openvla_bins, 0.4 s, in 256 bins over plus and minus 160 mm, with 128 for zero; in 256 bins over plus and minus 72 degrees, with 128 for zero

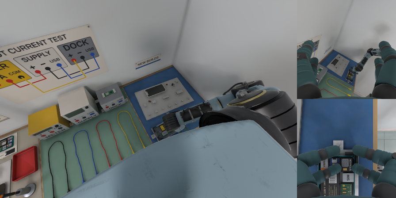R 193 154 700, 42 23 88, 48 76 -43, 17, tips 19 -17 109, 19 17 109, -19 17 109, -19 -17 109. L -452 -65 116, 73 -56 40, 65 36 -67, 112, tips 19 66 131, 19 -66 131, -19 -66 131, -19 66 131. Base. Head -28 60. Camera 720, 0 -50 -87

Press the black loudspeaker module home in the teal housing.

128 125 123 128 128 128 40 128 128 128 128 128 128 128 128 128 128 128 128 128 128 128 128 128 128 255 128 128 128 128 128 128 128 128 128 128 128 128 128 128 128 128 128
